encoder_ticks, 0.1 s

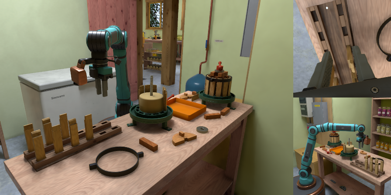R joints -2 13 79 0 88 42, 793 25 224, 0 -1 -100, 64 77 -1, 34. Base. Camera 1661 273 500, -95 -5 -32, -6 100 0
2025,2199,2947,2044,3046,2523,34,0,0,2048

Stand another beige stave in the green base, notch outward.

2058,2258,2904,2042,3027,2490,34,0,0,2048
